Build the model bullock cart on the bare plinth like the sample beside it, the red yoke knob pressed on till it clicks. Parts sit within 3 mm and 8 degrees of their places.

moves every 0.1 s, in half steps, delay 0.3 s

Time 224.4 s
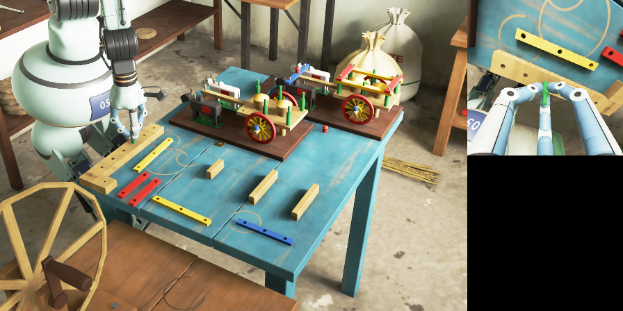C535 R428696555500600500441500419008t500487647i511506647m489506647e415554588

R500486500m505497498
R502470500
R513458501500498500500
R526454506500492502500
R545446508500486502500
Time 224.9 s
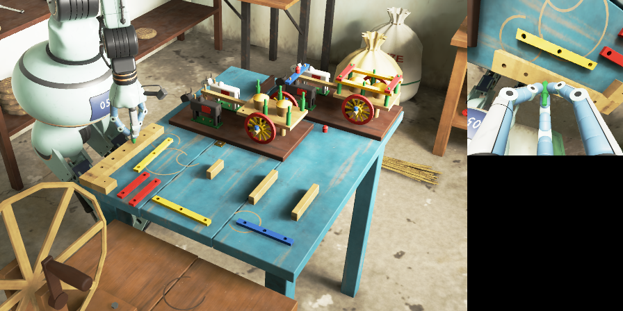C535 R428693555500600500441500419008t500488646i510506647m489506647e413552591

R562438513500480500500
R577440515502476500500
R586452518502472500500
R594472518502470500500
R599486521500470498500
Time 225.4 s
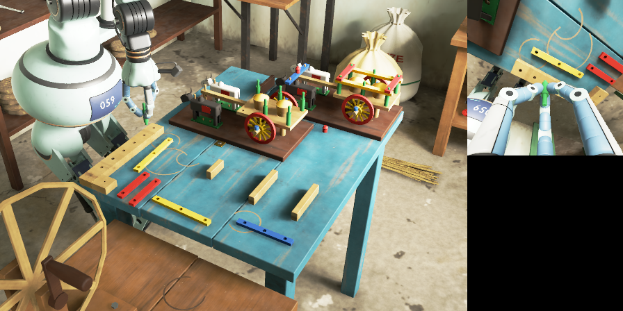C535 R441678557499600500454499411008t500488646i510506647m489506647e411547602

R599496521500468498500
R599500521502468498500
R601502520502468500500
R601500520502468500500
R601500520502468498500
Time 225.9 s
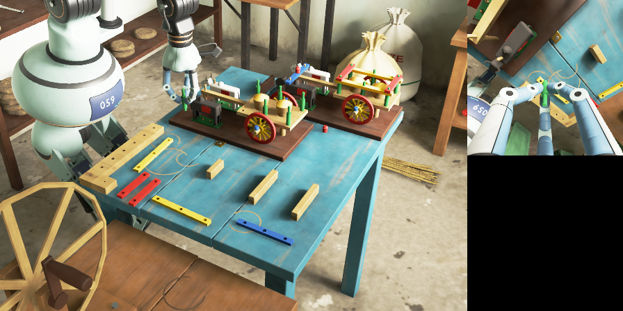C535 R468674563500600500481499402008t500488646i510506647m489506647e420551602

R597500519500470498500
R582500517500474498500
R567500514502478498500
R543500509502486498500
R522500505500492498500i495498498m505497497
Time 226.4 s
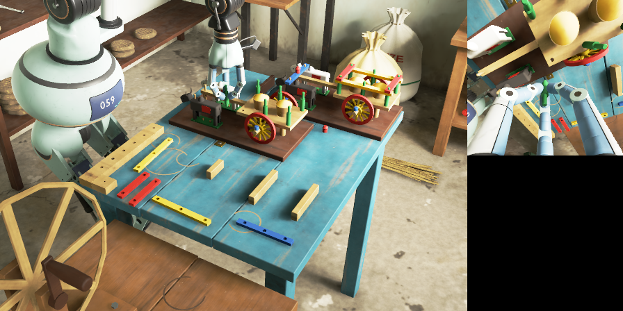C535 R493674568499600500510500400008t500488646i510506647m489506647e433559601

R509502502
hold
hold
R500498500
hold
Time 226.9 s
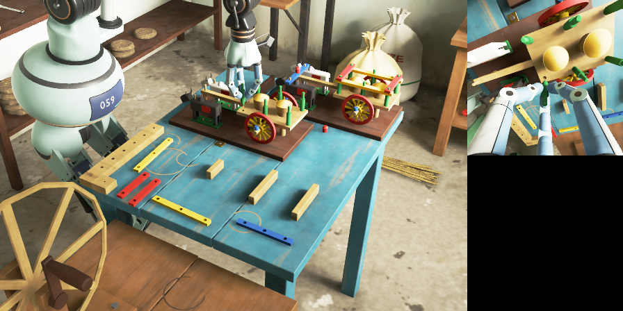C535 R500674569500600500517500401008t500488646i510506647m489506647e436561600

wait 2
R500508500500500502500
R498516502498500502500
R500520502498500502500
R500518502498500502500
R500516500
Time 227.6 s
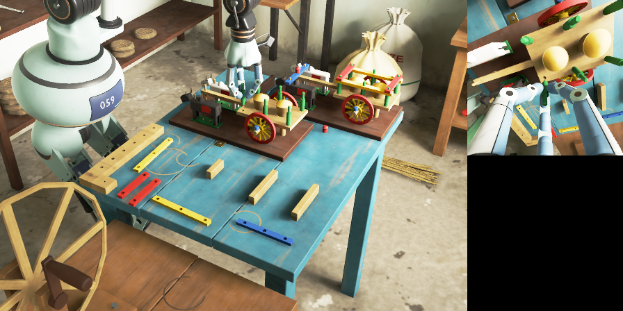C535 R500675569499600500517500401008t500488646i510506647m489506647e437562600

R500514500
R500512500
R498512500
hold
hold
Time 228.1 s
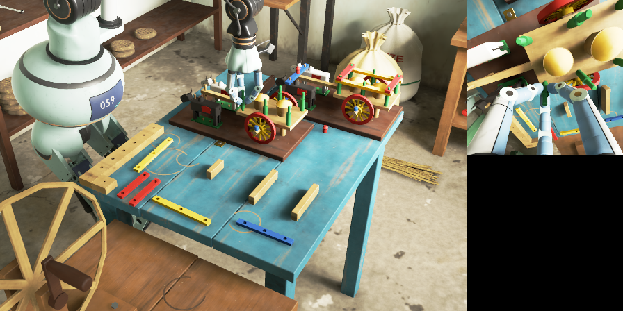C535 R500679569498600499517499401008t500488646i510506647m489506647e439564600

hold
Rt500502500i497498499m503498499
Rt500501500i499500500m501500500
Rt500498500i502501500m498501500
Rt500496499i504502499m496502499
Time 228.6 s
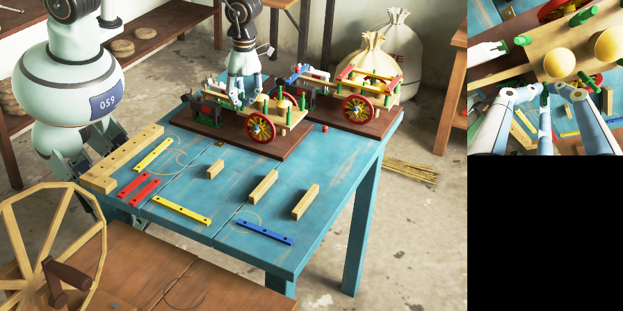C535 R500681569498600499517499401008t500487646i511506647m489506647e439564600

Rt500491499i508505499m492504499
Rt500493500i507504500m493504500
Ri504503500m496503500
Ri501501500
hold
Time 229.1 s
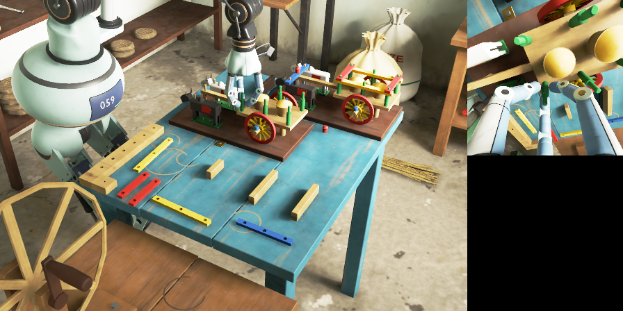C535 R500681569498600499517499401023t500480646i517510647m483509646e439564600

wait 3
R500498500
R500496500
R500488500
R500476500
R500464500
R500456500
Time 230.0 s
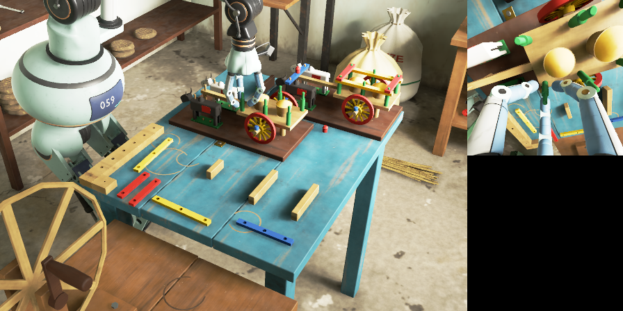C535 R500679569498600499517499401026t500479646i518511647m482511646e439564600

R500456500
R502460500
R500474500
R500488500
hold
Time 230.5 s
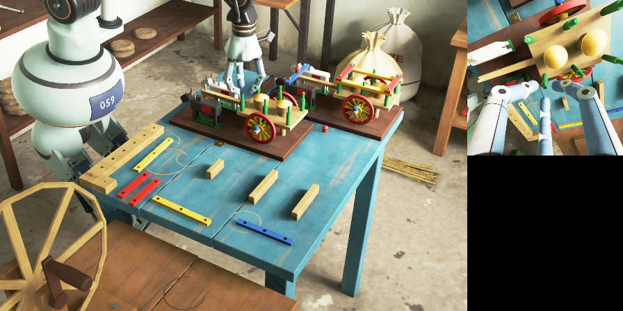C535 R500669569498600499517499401026t500479646i518511647m482511646e435559602

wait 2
Rt500497501i503501501m497502501
Rt500483505i515508505m485509505
Rt500466505i534519505m466520505
Rt500449500i545526500m455526500
Rt500459496i539522495m462522495
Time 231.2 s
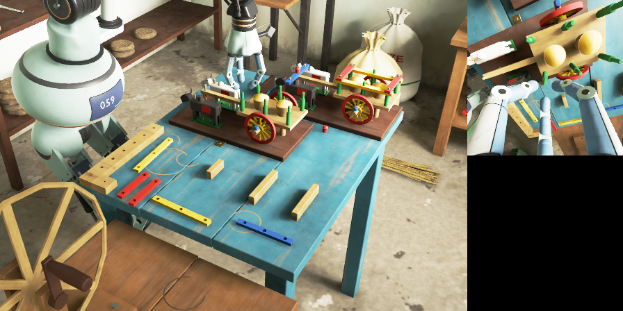C535 R500667569498600499517499401030t500477647i519511647m480511647e434559602

Rt500475495
Rt500488496i510506496
Rm496502499
hold
Rt500500501
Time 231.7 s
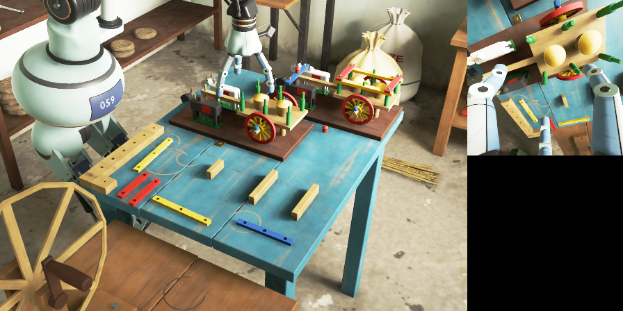C535 R500667569498600499517499401142t500421647i569539648m431540647e434559602

Rt500501501
R496500493500502500500t500514500i489494500m511494500
R492500481500504500500t500513500
R487500468500508500500t500510499i490494499m509495499
R480500455500512500500t500506499i491495499m509495499
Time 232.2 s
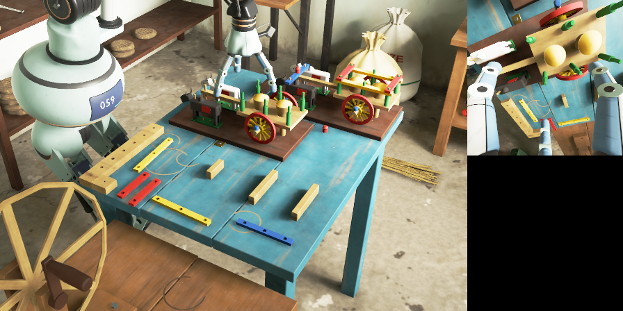C535 R500667569498600499517499401142t500418647i570541647m429541647e434559602

R475500442500516500500t500506500i490494500m510494500
R470500431500518500500t500505500i489494500m510494500
R467500427500518500500t500506500i489494500m511494500
R465500426500520500500t500507500i489494500m510494500
R467500425500520500500t500508500i489494499m510494500
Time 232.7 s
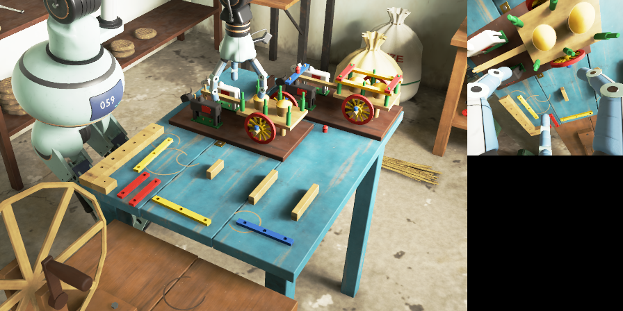C535 R495667558498600500506500400109t500435647i553530646m447531647e432560597

R467502425498520500500t500509500i490494495m510494496
R467500425498520498500t500509500i490494491m510494492
R465500426500520498500t500509500i489493488m512493487
R467500425500520500500t500510498i490494491m511494490
R467502427498518500500t500512493i492495495m509495494
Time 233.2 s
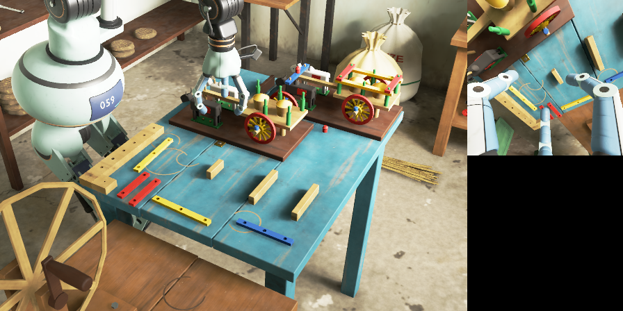C535 R485667538499600500488500401076t500446647i536521643m463522645e430563588

R467506427498518500500t500512489i498499498m503498498
R467512427500520500500t500512488i497499499m503498499
R468522431500520500500t500510493
R471532433498518500500t500507498i499499499
R472540439498516500500t500501503i492495496m508495496
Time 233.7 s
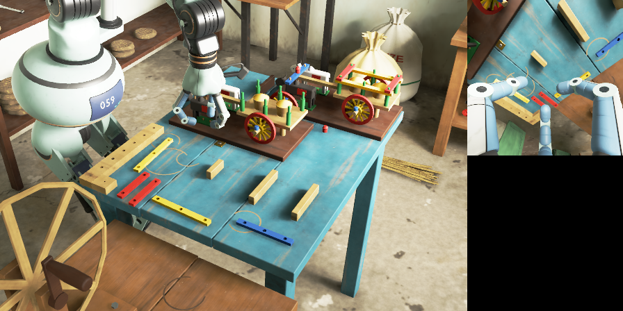C535 R476668517499600500470500405045t500464638i524514633m476514633e428569578

R476550446500514498500t500494503i500499500m501500500
R476558450500512498500t500499498
R480564455498512500500t500504497
R483562461498510500500m498501501
R484560465500510500500
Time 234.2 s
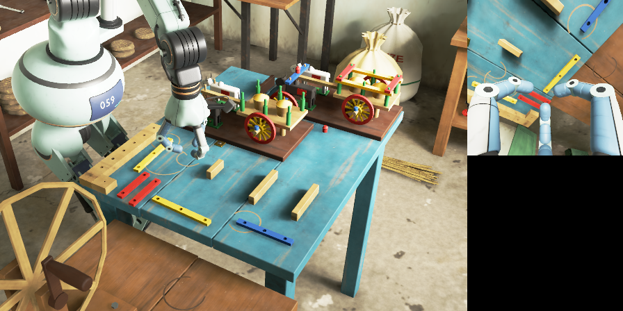C535 R469679501500600501455501411035t500469636i520511631m480512631e428580566

R488546472500508498500
R491532479498506498500
R495520489
R497510495
R497506497500500500500
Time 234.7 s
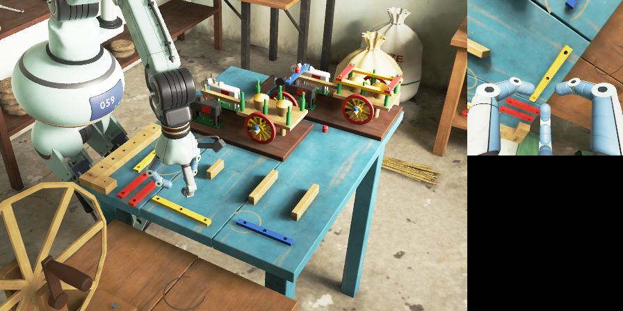C535 R464694491500600501447501415036t500474633i522512632m478513633e428591558

hold
hold
hold
hold
hold
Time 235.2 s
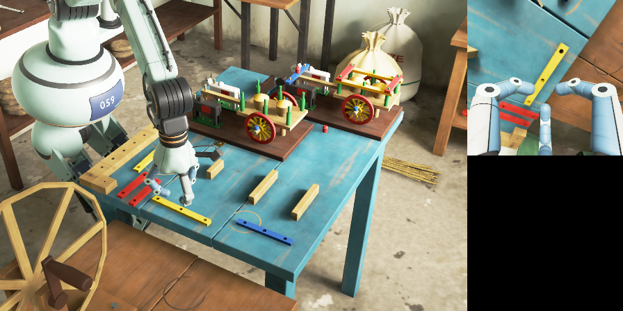C535 R464696490500600500446500416036t500474633i522512632m478513633e428592557

R500516500
R498532500500502500500
R498538500
R498538502
R498532502
R500526500
R500524500
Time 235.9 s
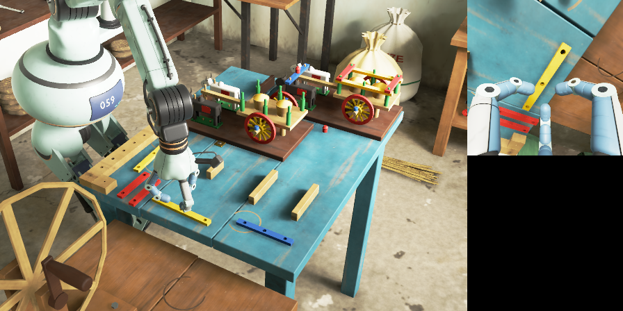C535 R463702490500600500446500416036t500474633i522512632m478513633e429596556

R500522500500502500500
hold
R500504500
hold
hold
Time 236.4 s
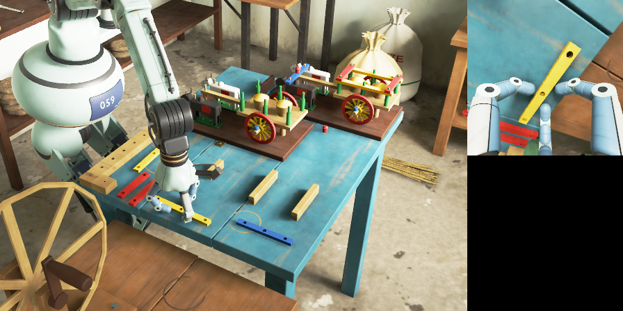C535 R463709490500600500445500417036t500474633i522512632m478513633e430599555

Rt500505500i496498500m504497500
hold
Rm504497500
Rt500503500i496498500m504498500
Rt500503500i496498500m504498500
Rt500503500i496498500m504498500
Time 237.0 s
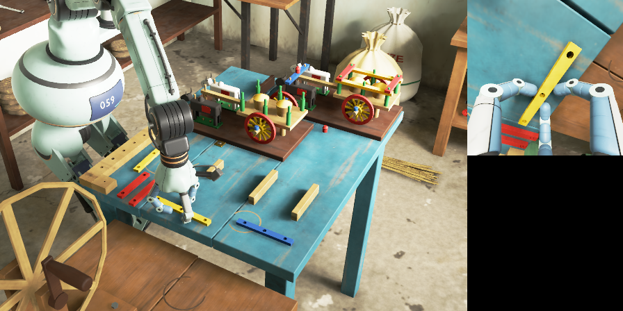C535 R463709490500600500445500417027t500478633i519511632m481511632e430599555

Rt500498500i496498500m499500500
Ri496497500m499500500
Ri496497500
Rt500502499i500499499m502499499
R500500500t500505498i498499498m505497498
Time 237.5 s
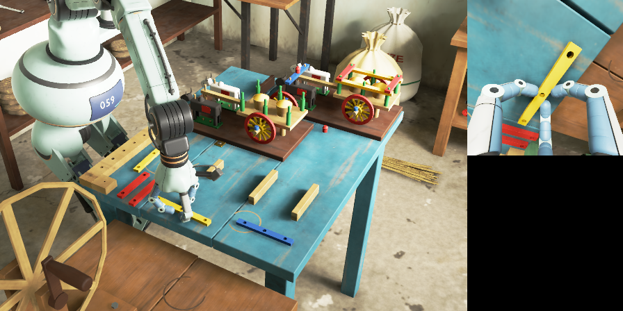C535 R463709490500600500445500417022t500478633i514509633m484510632e430599555

Rt500507497i496497496m507496496
Rm505496497
Ri496496497
Rt500505498
hold
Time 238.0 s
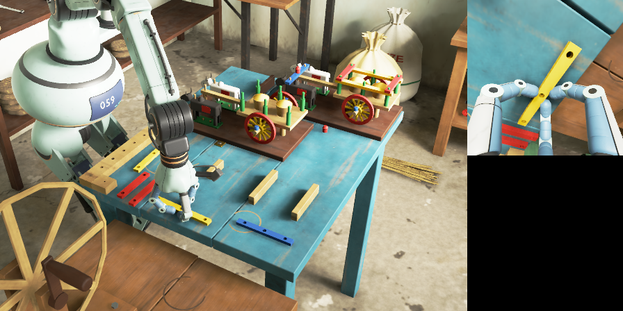C535 R463709490500600500445500417016t500480632i512508631m488509631e430599555

Ri498495498
R500498500
R502482502
R506464507i499495498m501496499
R512442518
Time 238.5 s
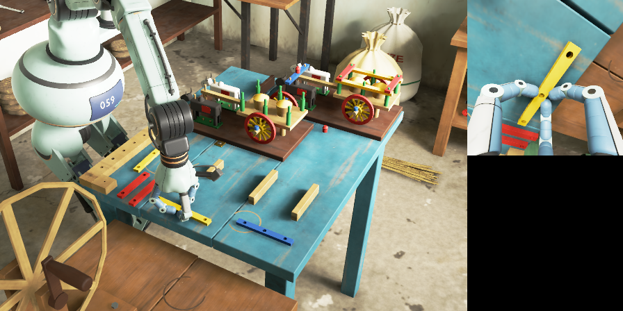C535 R463709490500600500445500417016t500480632i511508631m488508631e430599555

R521424528500498502500
R526410535
R530404541
R532406544
R536414551
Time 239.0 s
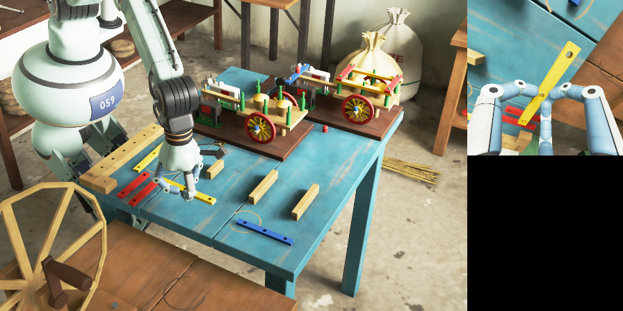C535 R467692495500600500446500416016t500480632i511508631m488508631e430587561

R545426562502498500500
R553442572i500495498m500495498
R559466581
R564482586500498500500
R565494588
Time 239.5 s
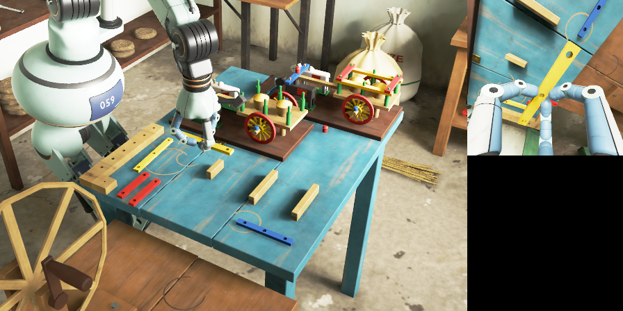C535 R478671511500600500446500416016t500480632i511508631m488508631e431573574

R562498586502498500500
R565500588
R565500588
R565500590502498500500
R563500588
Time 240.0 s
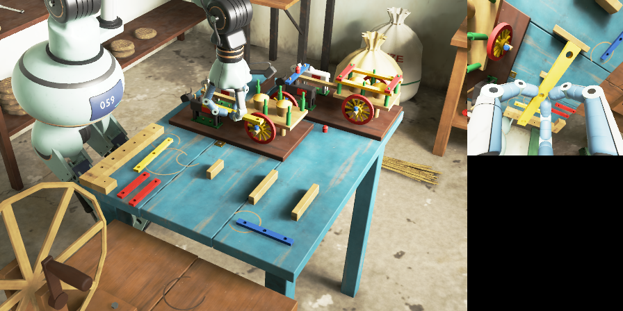C535 R496668534500600500448500415016t500480632i511508631m488508631e436569586

R556506578500498498500
R547512563t500506497i500495499m499495499
R530514542
R515512521502500500500t500505498i497497498m503497498
R506508509
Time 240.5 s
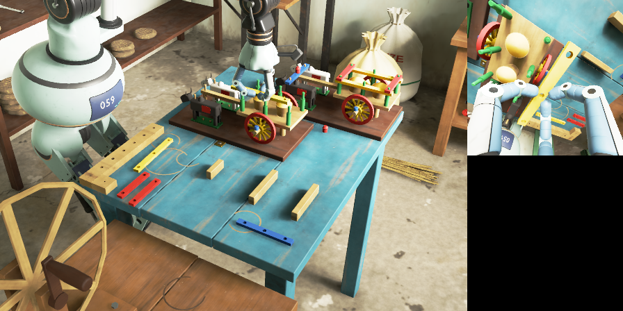C535 R512670556500600500449500414016t500480632i511508631m488508631e443570594

hold
hold
hold
hold
R500508500497500503500
